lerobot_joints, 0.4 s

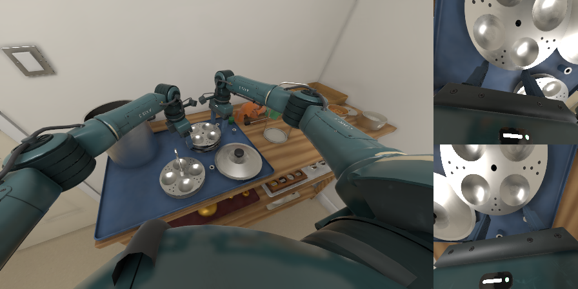R joints 80 28 -80 52 -92 88 -82, 606 -234 63, -3 14 -99, 97 24 0, 71. L joints 82 -7 -83 43 -98 82 -26, 566 -74 64, 3 -13 -99, -97 -25 0, 70. Torso joints 407. Base. Camera 105 -30 478, 66 -26 -70, -37 -93 0
{"right_j1.pos": 80.2, "right_j2.pos": 28.5, "right_j3.pos": -79.7, "right_j4.pos": 51.6, "right_j5.pos": -92.1, "right_j6.pos": 87.8, "right_j7.pos": -81.8, "right_grip.pos": 64, "left_j1.pos": 81.5, "left_j2.pos": -7.2, "left_j3.pos": -83.5, "left_j4.pos": 43.1, "left_j5.pos": -97.6, "left_j6.pos": 82.1, "left_j7.pos": -25.9, "left_grip.pos": 64, "t1.pos": 407.1, "forward.pos": 0.0, "left.pos": 0.0, "turn_left.pos": 0.0}

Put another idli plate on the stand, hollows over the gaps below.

{"right_j1.pos": 83.5, "right_j2.pos": 31.1, "right_j3.pos": -78.5, "right_j4.pos": 61.3, "right_j5.pos": -90.2, "right_j6.pos": 92.2, "right_j7.pos": -74.7, "right_grip.pos": 64, "left_j1.pos": 85.0, "left_j2.pos": -1.6, "left_j3.pos": -81.8, "left_j4.pos": 55.0, "left_j5.pos": -96.0, "left_j6.pos": 85.7, "left_j7.pos": -19.3, "left_grip.pos": 63, "t1.pos": 407.2, "forward.pos": 0.0, "left.pos": 0.0, "turn_left.pos": 0.0}
